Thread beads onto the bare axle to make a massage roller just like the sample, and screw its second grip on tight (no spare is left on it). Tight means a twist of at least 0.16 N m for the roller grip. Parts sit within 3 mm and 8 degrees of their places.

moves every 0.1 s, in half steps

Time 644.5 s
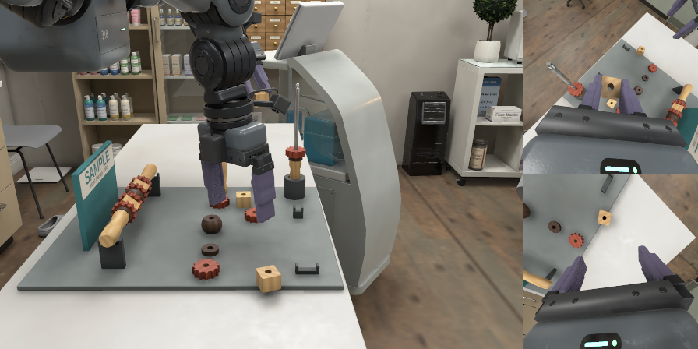C521 R493573409509600500572493431094e438470365 L500547505541567439417500444033e474496622

L549424539500476500500e492434508
L561440535500482500500
L573460527500488500500
L571482518
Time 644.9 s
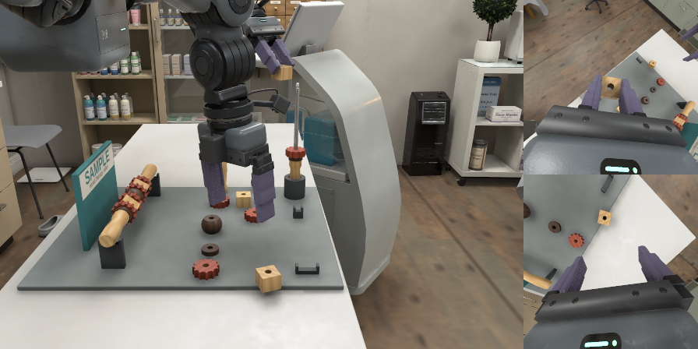C521 R493573409509600500572493431094e438470365 L514536512548568444424500435033e471487625

L561496511501498498500
L536508507
L516514503500498500500
hold
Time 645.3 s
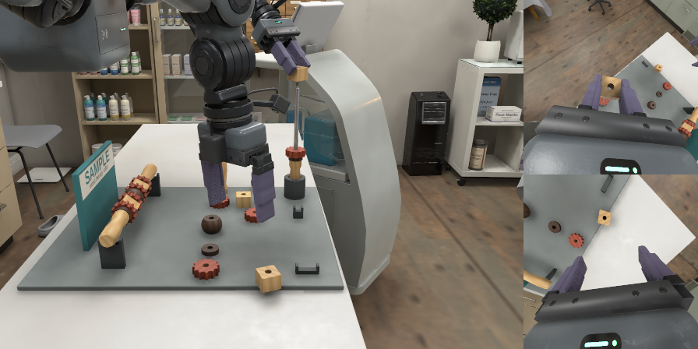C521 R493573409509600500572493431094e438470365 L521538513549568445425500434033e472488625

L502502501
hold
hold
hold
L500504500
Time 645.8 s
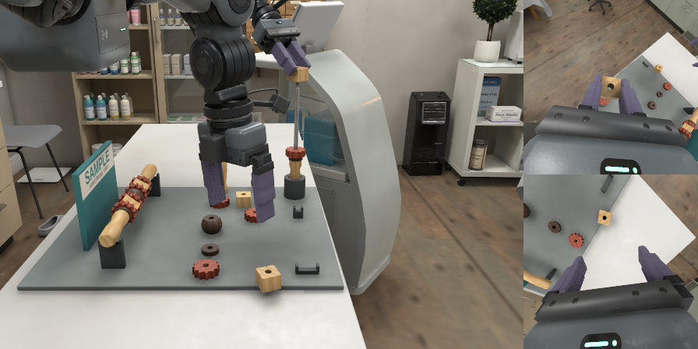C521 R493573409509600500572493431094e438470365 L521538513549568445425500434033e472489625

L500508500
L500512500
L500512500500502500500
hold
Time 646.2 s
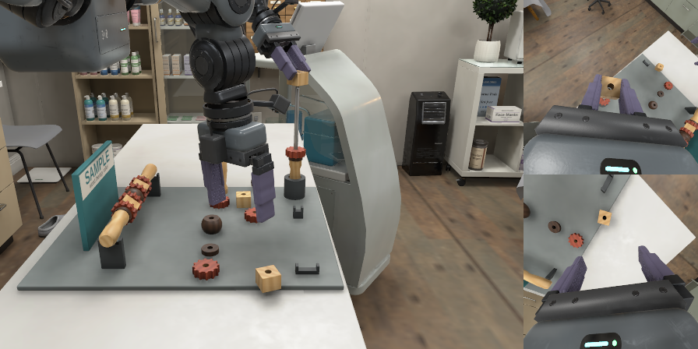C521 R493573409509600500572493431094e438470365 L521540513548568444424500435033e471490625

hold
hold
L500512500
L500528500
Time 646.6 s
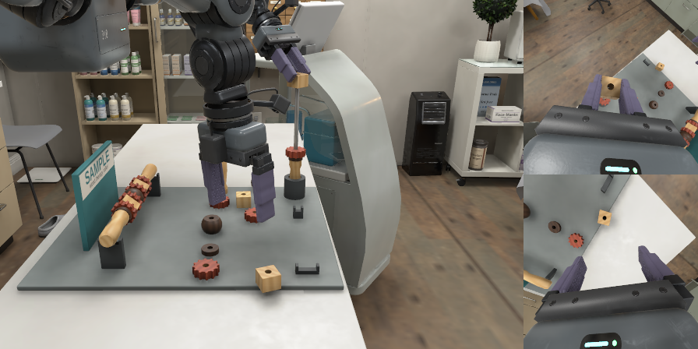C521 R493573409509600500572493431094e438470365 L522542513548568444424500435033e471491625

L500550500e500524504
L500570500e498536504
L498580499e497546503
L498584499e496550500
